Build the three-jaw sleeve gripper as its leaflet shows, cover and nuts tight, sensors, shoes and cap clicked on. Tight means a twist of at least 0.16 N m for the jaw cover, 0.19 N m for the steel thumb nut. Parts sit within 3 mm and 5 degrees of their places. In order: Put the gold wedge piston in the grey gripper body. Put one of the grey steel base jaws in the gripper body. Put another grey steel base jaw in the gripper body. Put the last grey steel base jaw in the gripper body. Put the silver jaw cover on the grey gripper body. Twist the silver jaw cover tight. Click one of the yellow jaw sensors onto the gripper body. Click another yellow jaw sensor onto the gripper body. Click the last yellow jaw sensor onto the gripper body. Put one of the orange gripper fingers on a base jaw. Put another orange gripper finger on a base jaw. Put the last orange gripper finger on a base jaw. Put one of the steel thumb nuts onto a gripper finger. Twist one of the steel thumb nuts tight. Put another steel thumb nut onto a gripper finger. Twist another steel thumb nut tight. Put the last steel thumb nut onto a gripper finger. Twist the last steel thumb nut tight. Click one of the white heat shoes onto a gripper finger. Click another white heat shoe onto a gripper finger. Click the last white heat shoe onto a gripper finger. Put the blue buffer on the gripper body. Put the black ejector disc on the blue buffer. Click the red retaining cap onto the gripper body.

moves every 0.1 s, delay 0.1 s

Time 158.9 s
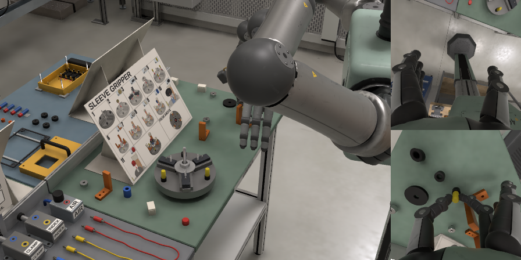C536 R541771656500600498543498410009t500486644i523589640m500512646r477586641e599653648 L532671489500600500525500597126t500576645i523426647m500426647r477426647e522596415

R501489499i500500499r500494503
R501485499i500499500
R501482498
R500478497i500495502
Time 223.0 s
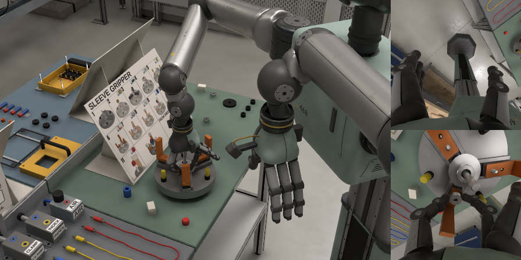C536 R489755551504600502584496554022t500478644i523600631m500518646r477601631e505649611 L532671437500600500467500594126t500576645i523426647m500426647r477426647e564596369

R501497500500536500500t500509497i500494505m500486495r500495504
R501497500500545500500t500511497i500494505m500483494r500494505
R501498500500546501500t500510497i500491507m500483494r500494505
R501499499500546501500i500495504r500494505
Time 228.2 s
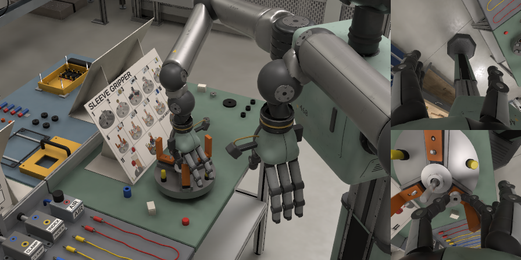C536 R489755550504600497570495429018t500480644i523584642m500516646r477583643e509650614 L532671437500600500467500594126t500576645i523426647m500426647r477426647e564596369

R501499499500501501500t500503499i500501500m500495499
R501499499500498501500t500499500i500503498m500501500
R501499500500482500500
R501499500500464500500t500499500m500501500
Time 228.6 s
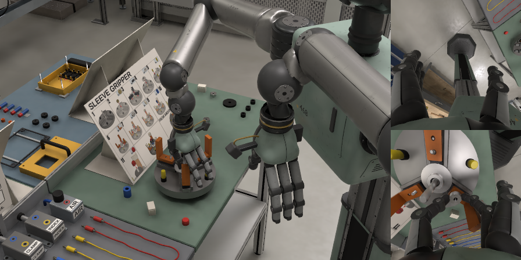C536 R489755550503600497571496430020t500479644i523583643m500517646r477583643e509650614 L532671437500600500467500594126t500576645i523426647m500426647r477426647e564596369

R501499499500455500500e493498495
R501499499500454500500t500497500m500502500
R501499499500455500500t500494500i500506497m500506500r500507496
R502499500500455500500t500500501i500518487m500499500r500519486
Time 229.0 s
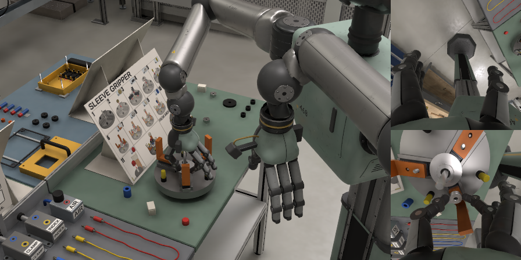C536 R489755550504600499597496475023t500478644i523584642m500519646r477583643e507650613 L532671437500600500467500594126t500576645i523426647m500426647r477426647e564596369

R501499500500455500500t500504500i500517488m500497500
R501499500500457500500t500504500e494496496
R501499500500472500500t500501500m500499500
R501499499500493500500t500504499i500499500m500495498r500501500
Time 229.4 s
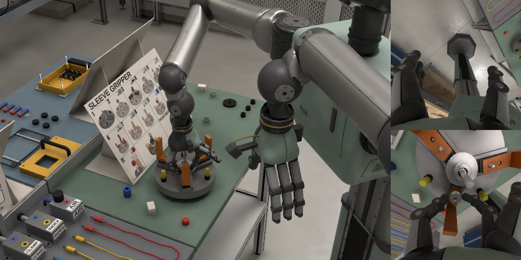C536 R489755551504600501588496548023t500478645i523601630m500519646r477601631e505650611 L532671437500600500467500594126t500576645i523426647m500426647r477426647e564596369

R502499499500518500500t500508497i500495504m500487495r500496504
R501499500500536500500t500513496i500494505m500481493r500494505
R501499500500544500500i500494505r500494505
R501499499501546501500i500494505r500494505
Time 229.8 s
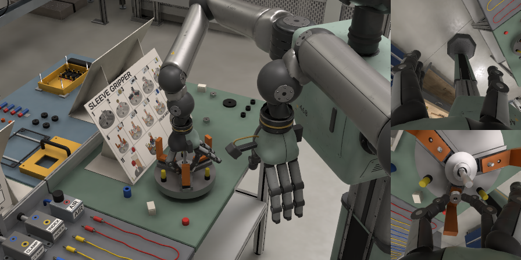C536 R489755550504600501592496539019t500480644i523599632m500517645r477601631e506650612 L532671437500600500467500594126t500576645i523426647m500426647r477426647e564596369

R501499499501547501500i500493505r500494505
R501499500500546500500t500511496i500493504r500493505
R501499500500546500500i500493504
R501499500500543500500t500508497i500496502m500487495r500498501e502498502
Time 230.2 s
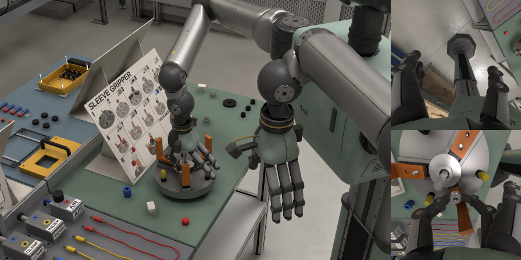C536 R489755550504600498593496463018t500480644i523590638m500517646r477592638e508650613 L532671437500600500467500594126t500576645i523426647m500426647r477426647e564596369

R502499500500527500500t500503499i500502499m500495498r500502499
R502499499500507500500t500499500i500504498m500501500r500504498
R501499499500483500500i500504498
R501499500500464500500t500499500
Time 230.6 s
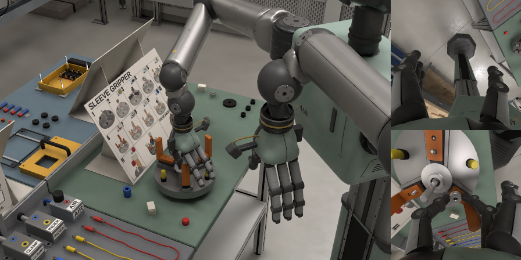C536 R489755550504600497571495430020t500479644i523589639m500518646r477592638e508650614 L532671437500600500467500594126t500576645i523426647m500426647r477426647e564596369

R501499500500455500500t500499500m500501500
R502499500500455500500t500497500m500502500
R502499499500454500500t500494500i500504497m500506500r500505496
R501499499500454500500t500501500i500511491m500500501r500512490e493498495
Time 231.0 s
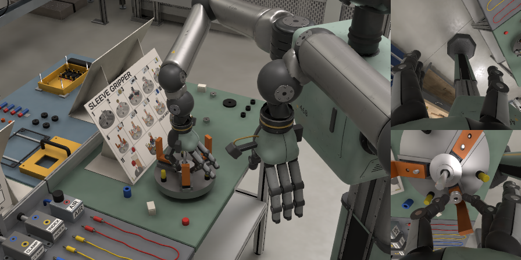C536 R489755551505600499598495482024t500478645i523591638m500520646r477591639e507650613 L532671437500600500467500594126t500576645i523426647m500426647r477426647e564596369

R501499500500454500500t500501500m500499500r500511491
R501499500500457500500t500506499i500505496m500491498r500508493
R501499500500473500500t500501500i500503497m500498500r500505495
R501499499500493500500t500501500m500501500
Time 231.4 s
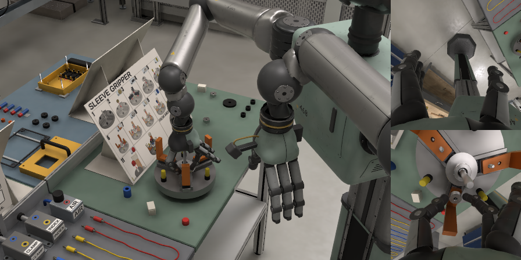C536 R489755551504600502587496548024t500477644i523601630m500519646r477599632e505650611 L532671437500600500467500594126t500576645i523426647m500426647r477426647e564596369

R501499499500517500500t500504499i500500501m500494498r500503497
R501499500500536501500t500509497i500497503m500486495r500499500
R501499500500545501500t500512496i500494505m500481493r500497503e503499503
R501499499500546500500i500494505r500495504
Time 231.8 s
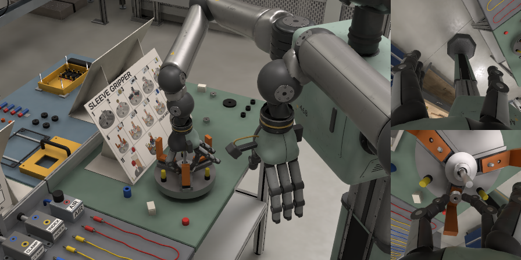C536 R489755551504600501595496531020t500480644i523601630m500517646r477597634e506650612 L532671437500600500467500594126t500576645i523426647m500426647r477426647e564596369

R501499499500546500500i500494505r500496503
R501499499500546500500t500511496i500493505r500496503
R501499499500545501500i500493505r500496502
R501499500500543501500t500508497i500496503m500487495r500498501e502497501
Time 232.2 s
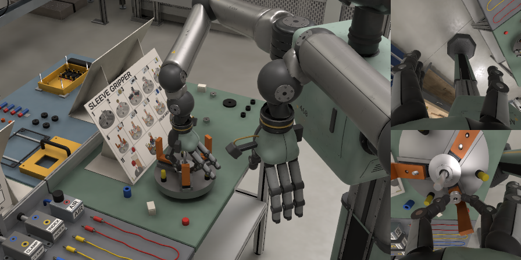C536 R489755550504600499596495471018t500480644i523595635m500516645r477592638e508650613 L532671437500600500467500594126t500576645i523426647m500426647r477426647e565596369

R501499500500528500500t500503499i500502499m500496499r500501499
R501499499500507500500t500499500i500505497m500501500r500501499
R501499499500483500500
R501499499500463500500t500499500
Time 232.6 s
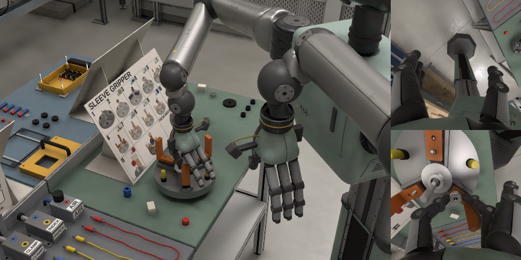C536 R489755550503600497571496429020t500479644i523593637m500518646r477590639e508650614 L532671437500600500467500594126t500576645i523426647m500426647r477426647e564596369

R501499500500455500500t500499500i500501499m500501500r500500501
R502499500500454500500t500497500m500502500
R502499500500455500500t500494500i500504497m500506500r500504498
R502499500500455500500t500500501i500509492m500500501r500512490
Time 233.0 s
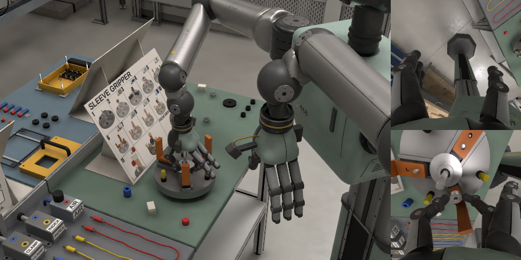C536 R489755550504600499598496483024t500478644i523593637m500520646r477590639e507650613 L532671437500600500467500594126t500576645i523426647m500426647r477426647e564596369

R501499500500454500500t500503501m500497501
R501499499500457500500m500496501e493497495
R501499499500472500500t500505500m500497500
R501499500500492500500t500504499i500504496m500494498r500505496
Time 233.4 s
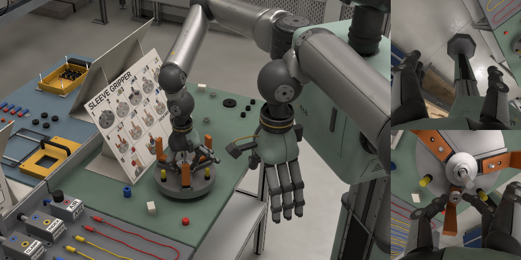C536 R490755551504600501588496548024t500478645i523598633m500519647r477597634e505650611 L532671437500600500467500594126t500576645i523426647m500426647r477426647e564596369

R501499500500517500500t500508497i500502499m500487495r500502499
R501499500500537500500t500509496i500498502m500484494r500497502
R501499500501545501500t500508497i500495504m500487495r500493505
R501499499501546501500t500508497i500493505m500487495r500494505
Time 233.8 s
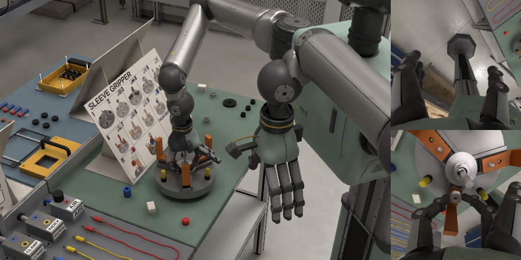C536 R489755551504600500595496531019t500480644i523598633m500517646r477598633e506650612 L532671437500600500467500594126t500576645i523426647m500426647r477426647e565596369

R501499499500546500500t500509497i500494505m500486495r500493505
R501499499500546500500i500496503r500493504
R502499499500545500500i500496503r500495504e502498502
R502499499500543501500t500507498i500498501m500489496
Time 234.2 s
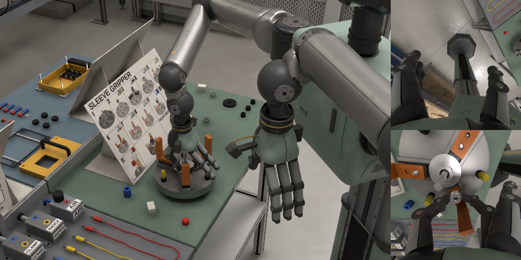C536 R489755551504600499593495463019t500480644i523591638m500517646r477589639e507651613 L532671437500600500467500594126t500576645i523426647m500426647r477426647e565596369

R501499499500528501500t500502499i500501499m500496499r500501499
R501499500500507500500t500499500i500503498m500501500r500502498
R501499500500483500500r500503498
R501499499500464500500t500499500m500501500
